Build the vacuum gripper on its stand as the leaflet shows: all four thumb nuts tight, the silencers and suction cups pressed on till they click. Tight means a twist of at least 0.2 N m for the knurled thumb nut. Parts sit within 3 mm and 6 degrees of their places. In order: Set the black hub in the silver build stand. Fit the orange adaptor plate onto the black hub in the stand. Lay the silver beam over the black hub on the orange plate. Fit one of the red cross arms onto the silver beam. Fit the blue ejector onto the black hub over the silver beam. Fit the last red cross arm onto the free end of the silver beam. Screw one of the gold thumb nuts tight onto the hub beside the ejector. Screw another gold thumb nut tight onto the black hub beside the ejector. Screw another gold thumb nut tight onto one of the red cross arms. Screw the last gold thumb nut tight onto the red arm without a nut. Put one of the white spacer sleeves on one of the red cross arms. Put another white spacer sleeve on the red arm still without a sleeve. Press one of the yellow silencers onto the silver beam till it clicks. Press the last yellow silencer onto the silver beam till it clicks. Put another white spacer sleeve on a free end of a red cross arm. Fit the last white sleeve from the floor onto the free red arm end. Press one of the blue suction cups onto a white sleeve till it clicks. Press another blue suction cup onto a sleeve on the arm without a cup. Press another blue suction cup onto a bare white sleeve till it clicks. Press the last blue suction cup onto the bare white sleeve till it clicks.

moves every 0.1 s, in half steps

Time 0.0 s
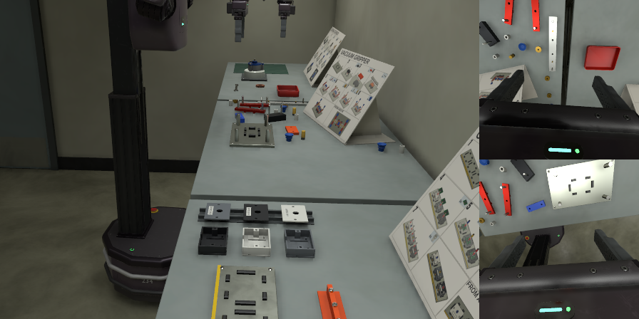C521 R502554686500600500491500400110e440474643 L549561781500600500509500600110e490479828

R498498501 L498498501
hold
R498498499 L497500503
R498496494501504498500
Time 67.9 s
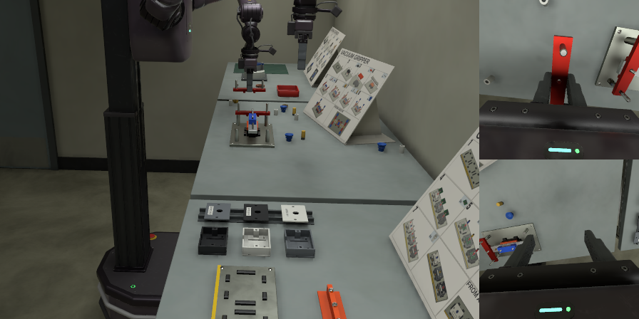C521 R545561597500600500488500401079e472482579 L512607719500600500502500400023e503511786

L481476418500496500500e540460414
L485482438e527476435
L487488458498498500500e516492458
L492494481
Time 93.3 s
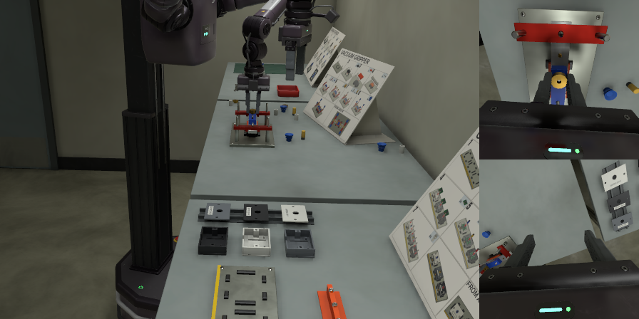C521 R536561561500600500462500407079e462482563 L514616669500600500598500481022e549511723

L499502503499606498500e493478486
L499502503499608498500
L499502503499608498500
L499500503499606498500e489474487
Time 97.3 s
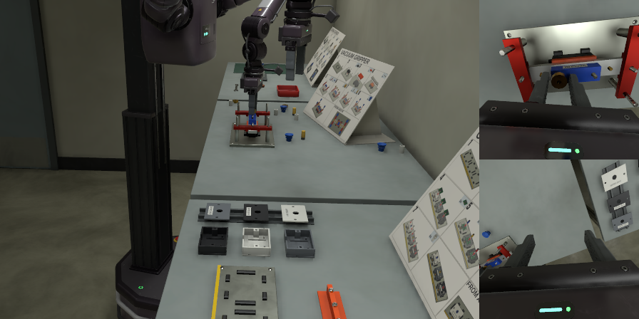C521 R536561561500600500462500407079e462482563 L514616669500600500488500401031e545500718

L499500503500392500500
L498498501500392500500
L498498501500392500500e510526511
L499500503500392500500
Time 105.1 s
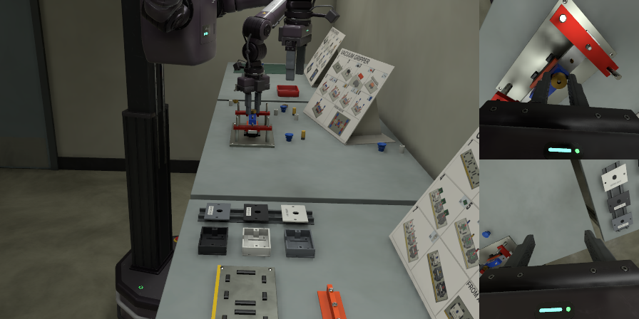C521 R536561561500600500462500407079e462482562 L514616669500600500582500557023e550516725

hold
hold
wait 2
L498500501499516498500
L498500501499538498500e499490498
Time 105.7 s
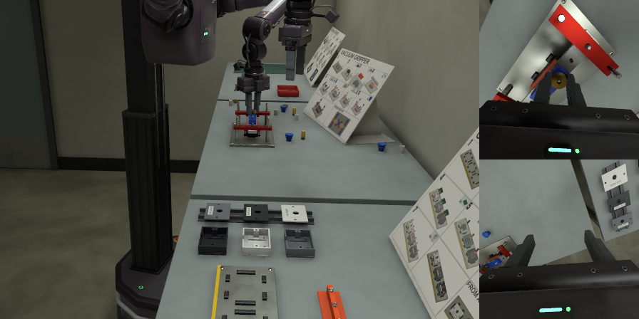C521 R536561561500600500462500407079e462482562 L514616669500600500585500553022e550515724

L499500503500568500500
L499500503500594500500e496478493
L498500501499604498500
L498500501499606498500
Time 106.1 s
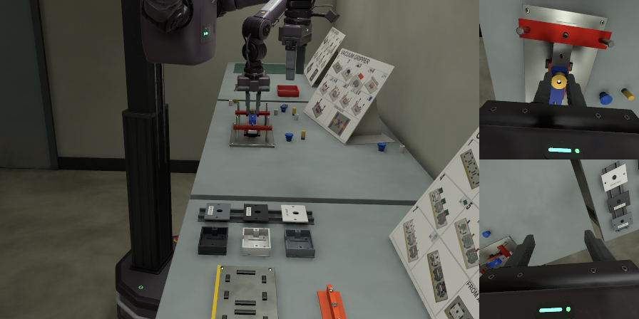C521 R536561561500600500462500407079e462482562 L514616669500600500600500491022e549511723

L498500501500606500500e494476492
L498500501500606500500
L498500501499608498500e493476490
L498500501500608500500
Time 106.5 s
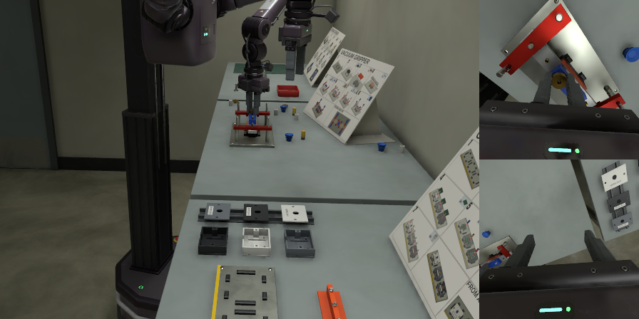C521 R536561561500600500462500407079e462483563 L514616669500600500561500421022e547506720

L498500501500606500500e492474488
L499500503499606498500
L499500503499608498500
L499500503500608500500e489476487
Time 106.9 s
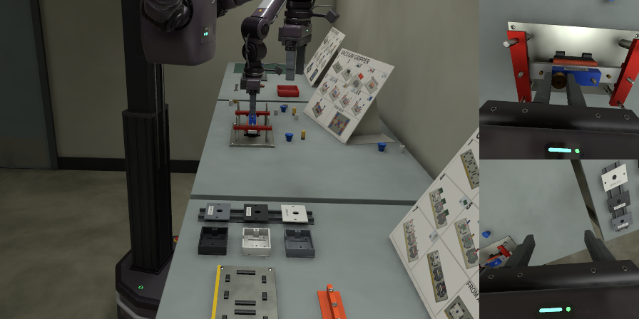C521 R536561561500600500462500407079e462482563 L514616669500600500484500401022e545501718

L499500503500606500500
L499500503499606498500e486474485
L499500503499608498500
L499500503500608500500
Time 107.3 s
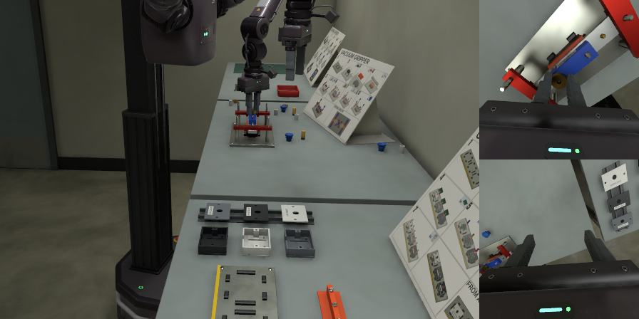C521 R536562561500600500462500407079e462483563 L514616669500600500417500445022e542495714

L499500503500606500500e484476481
L499500503499606498500
L499500503499606498500
L499500503500606500500e479476481
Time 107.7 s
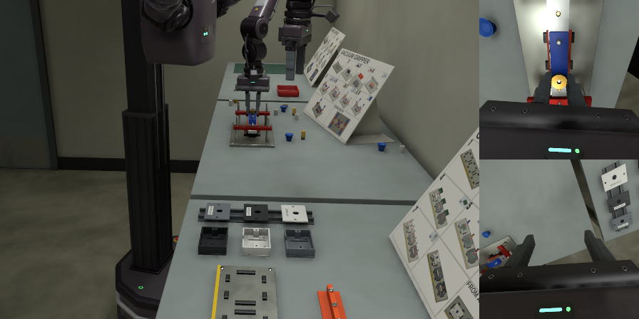C521 R536561561500600500462500407079e462482563 L514616669500600500403500523022e539490711

L499500503500608500500
L499500503499608498500
L499500503499608498500
L499500503500608500500e475478477
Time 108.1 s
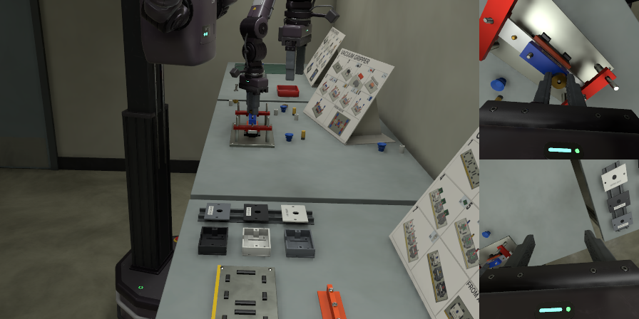C521 R536561561500600500462500407079e462483563 L514616669500600500451500587022e534484706

L499500503499606498500
L499500503499598498510
L498500501500554500509
L499500503500500500500
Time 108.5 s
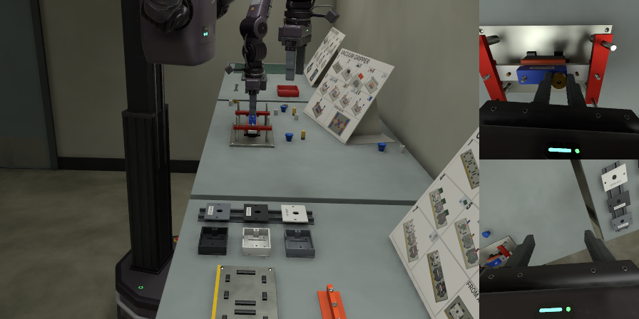C521 R536561561500600500462500407079e462483563 L514616669500600500514500599022e529481702

L499500503500448500500
L499500503500410500500
L498498501500394500500e522520518
L498498501500392500500
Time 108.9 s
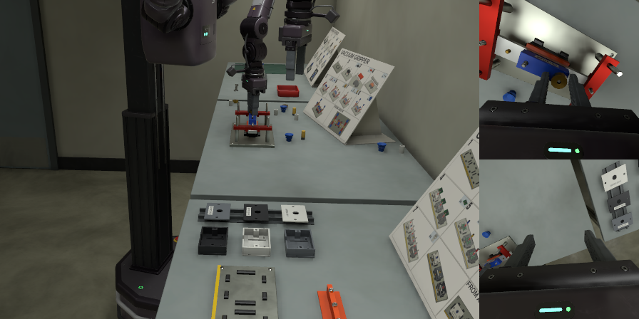C521 R536561561500600500462500407079e462483563 L514616669500600500457500590031e533484706

L499498503499392498500
L497500504499392498500
L497500504500394500500e520522517
L498500501498392501500
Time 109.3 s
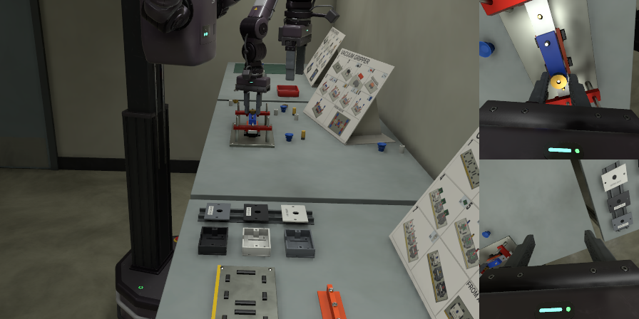C521 R536561561500600500462500407079e462483563 L514616669500600500405500530031e538489710

L498500501498392501500
L499498503500392500500e517524516
L499498503500392500500
L499500503500394500500
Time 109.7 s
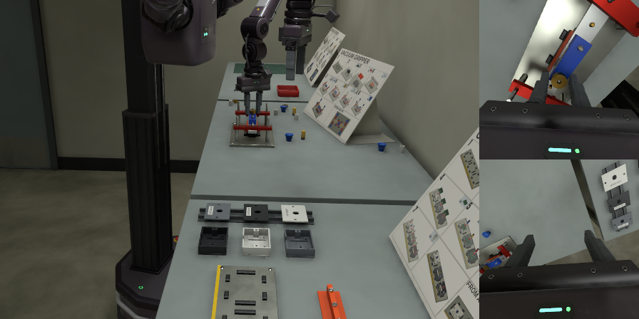C521 R536561561500600500462500407079e462483563 L514616669500600500414500450031e542495714

L499500503500392500500e513524513
L499500503500392500500
L498500501500392500500
L498498501500394500500e511522513
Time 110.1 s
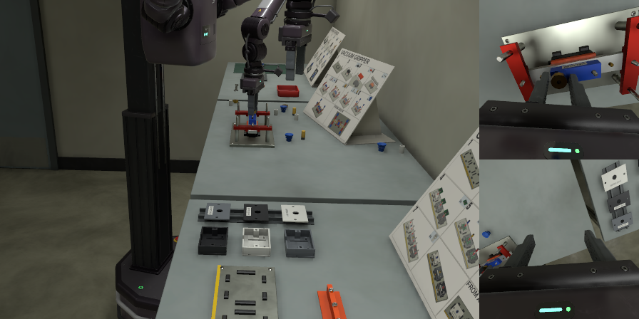C521 R536561561500600500462500407079e462483563 L514617669500600500479500402031e545501718

L499498503500394500500
L497500504500392500500
L499500503500392500500e510524511
L499500503500392500500
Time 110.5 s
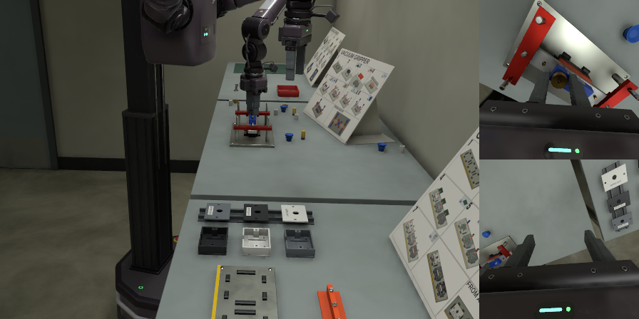C521 R536561561500600500462500407079e461482563 L514616669500600500558500418031e547506721

L498500501500392500500
L499500503500392500500e506524513
L499498503500394500500
L496498502498392501500e505522511
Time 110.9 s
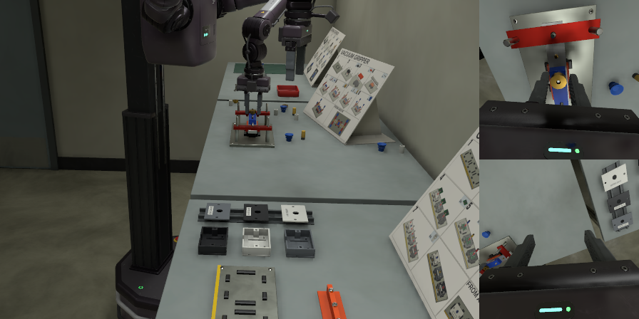C521 R536562561500600500462500407079e461483563 L514617669500600500599500487031e549511723

L498498501498392501500
L497500504500400500469
L497500504500432500500
L499500503500468500500e499502498
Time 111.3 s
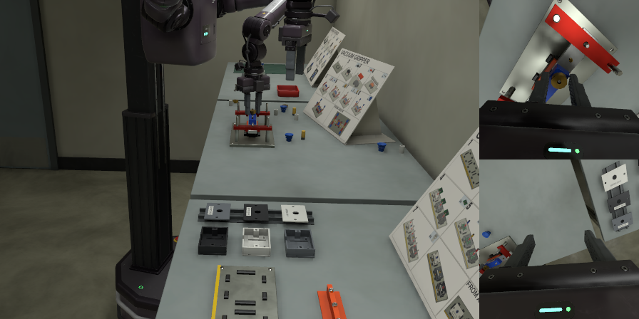C521 R536561561500600500462500407079e462482562 L514616669500600500584500554031e550516725

hold
hold
L499498503500500500500
hold
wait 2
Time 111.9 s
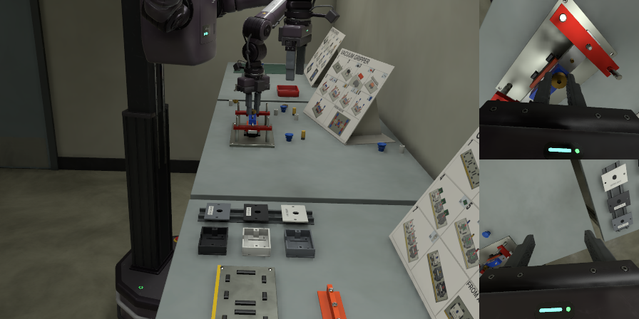C521 R536561561500600500462500407079e462482562 L514617669500600500582500557022e550515725

L499500503500516500500
L499500503500538500500
L499500503500568500500
L499500503499594498500e496480493
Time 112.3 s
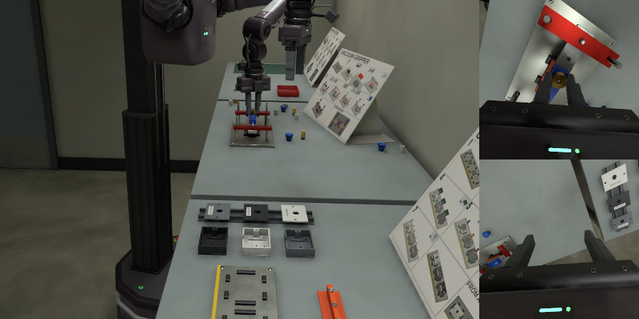C521 R536561561500600500462500407079e462482562 L514617669500600500595500531022e550514724

L499500503499606498500
L499500503500608500500
L499500503499608498500e491474487
L499500503499606498500
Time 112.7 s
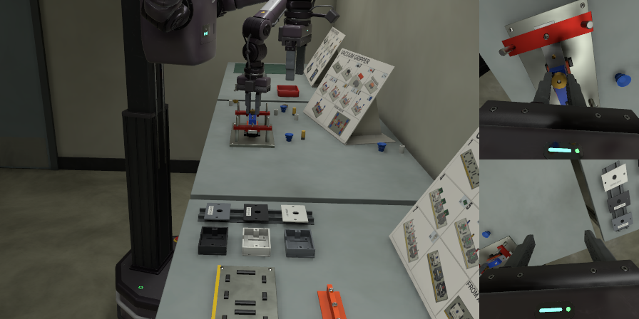C521 R536562561500600500462500407079e462482562 L514617669500600499588500452022e548509722

L499500503501606497500
L499500503499608498500e490476485
L499500503499608498500
L498500501499608498500
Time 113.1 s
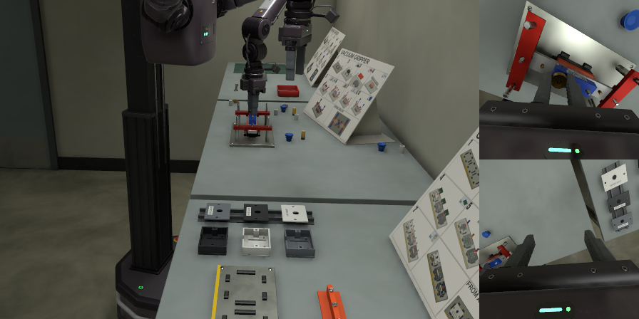C521 R536561561500600500462500407079e462483563 L514617669500600500524500403022e547503719

L498498501499608498500e488474486
L498498501499608498500
L498498501499608498500
L498498501499608498500e488474486
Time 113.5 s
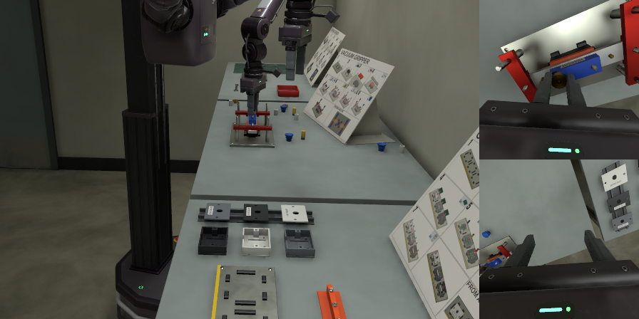C521 R536561561500600500462500407079e462483563 L514617669500600500445500417022e544498716

L498498501500608500500
L498498501500608500500
L498498501499608498500e483474484
L498498501499610498500
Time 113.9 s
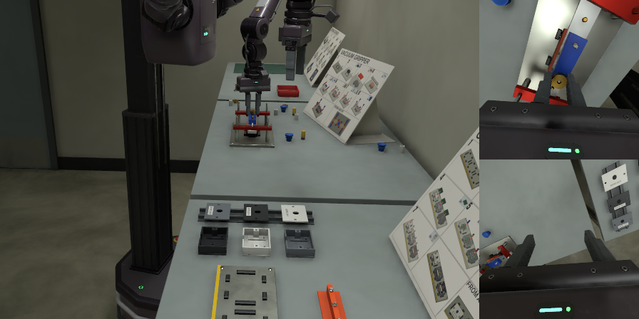C521 R536562561500600500462500407079e462483563 L514617669500600500402500483022e541492712

L499498503500612500500e479474481
L497498504500612500500
L497498504500610500500
L497500504500610500500e477476480
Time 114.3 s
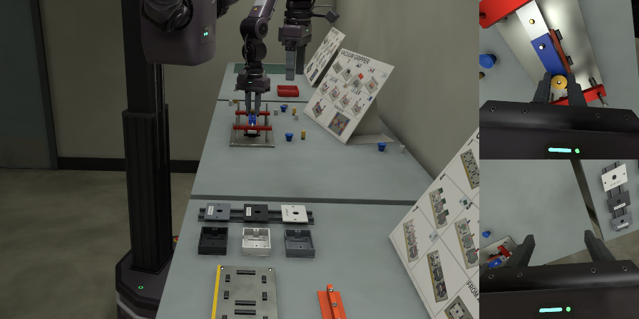C521 R536561561500600500462500407079e462482563 L514617669500600500421500562023e536487708

L499500503500610500500
L499498503499602498500
L499498503499564498500
L499498503500524500500
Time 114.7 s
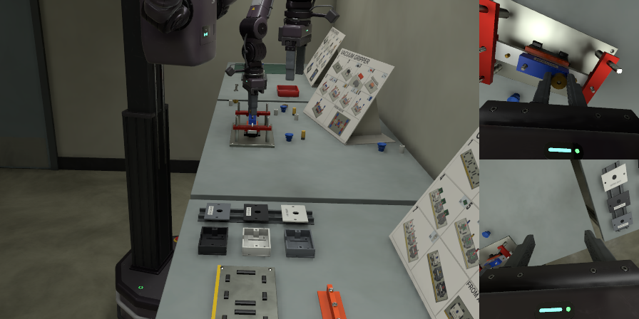C521 R536561561500600500462500407079e462483563 L514617669500600500478500597023e532483705

hold
hold
L499498503500498500510
L499498503500498500508
hold
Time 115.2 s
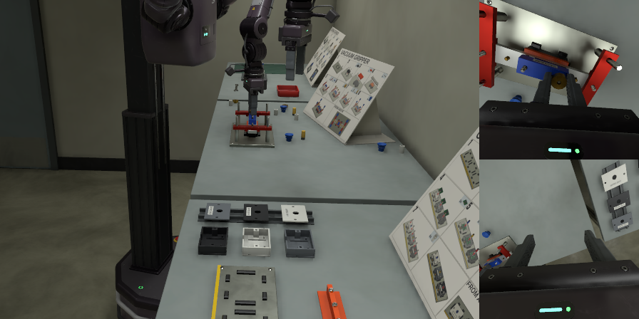C521 R536561561500600500462500407079e462483563 L514617669500600500479500598023e532483705

hold
hold
hold
L499498503
L499484503
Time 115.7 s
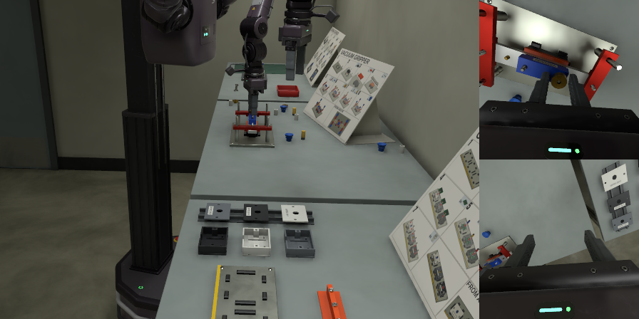C521 R536561561500600500462500407079e462483563 L514616669500600500479500598031e532483705

L499470503
L504470507500490500500
R497498504 L512476514500482500500
L531476527500484500500
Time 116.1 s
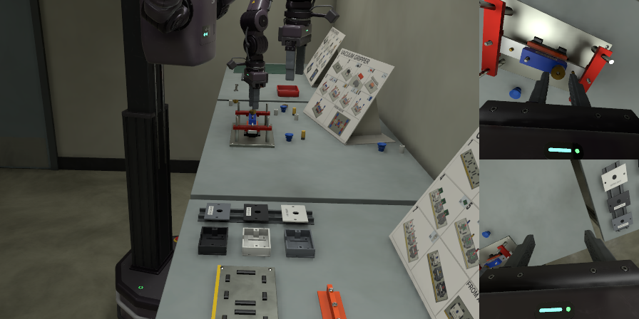C521 R536561561500600500462500407079e462483563 L516610670500600500472500596031e531479711

L548472543500486500503e515496580
L560468557500486500500e529514615
L568470569500486500500e526528632
L570472577500482500500e515538636
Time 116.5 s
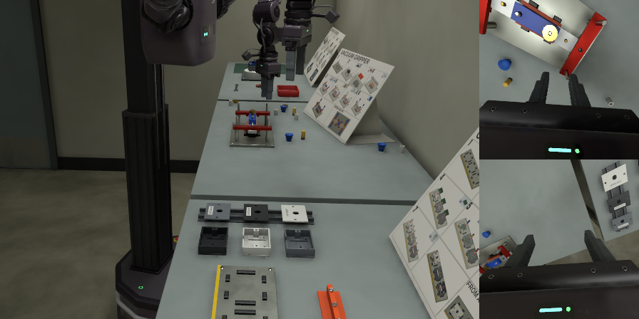C521 R536562561500600500462500407079e462483563 L529604681500600499462500593031e535480735

L566472579500478500504e503546631
L565474579501472497500e494554622
L564478582501466497500e483562614
L562480583502460499500e477568601
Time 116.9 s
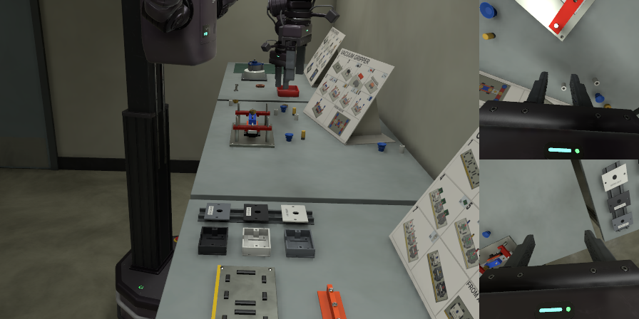C521 R536561561500600500462500407079e461483562 L543599699500600499443501582035e533492764

L563482585502456499500e472568588
L562484588502450499500e466548571
L560484588502446499500
L559484587502446499500
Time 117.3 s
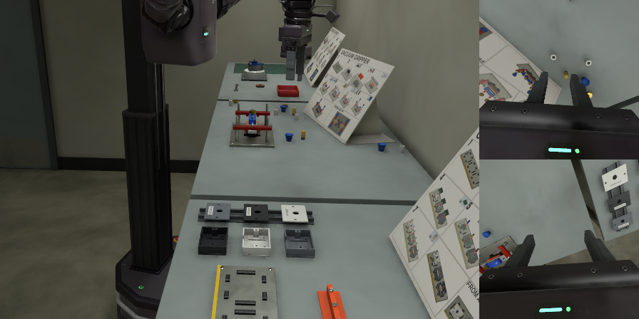C521 R536561561500600500462500407079e461483562 L557595718500600499417500556035e524504781

L559486587502444499503
L559486587502442499500
L560488588502440499500
L561492586502440499500
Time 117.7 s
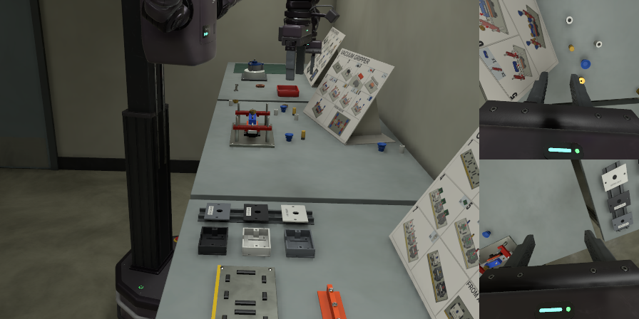C521 R536561561500600500462500407079e462483562 L570593737499600499401500515035e518509788

L563492585502440499500e500498500
L565494584502442499500e509492491
L567496580501444497500e519492484
L571502574502448499500
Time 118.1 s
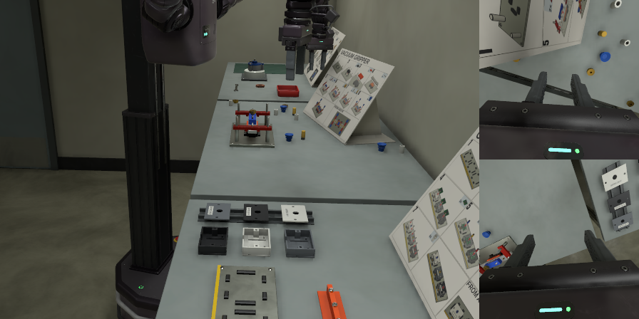C521 R536561561500600500462500407079e462483563 L584592756499600499404499471038e519509788

L577510569502454499503
L582524553501466497500
L583538537501478497500
L575558516e569536432
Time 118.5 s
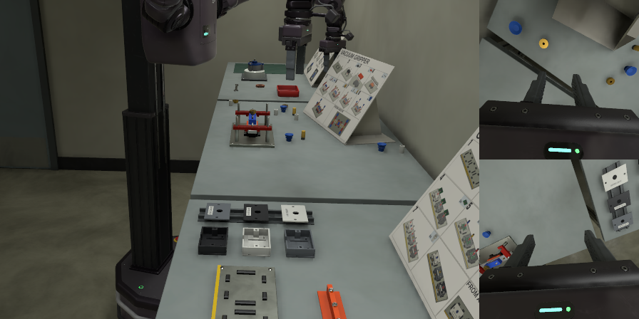C521 R537561561500600500462500407079e462483562 L602598769499600499416499446041e530509777

L561576501e564556432
L538584495501500497500e546560448
L520578490501498497500e530560462
L507560492501498497500
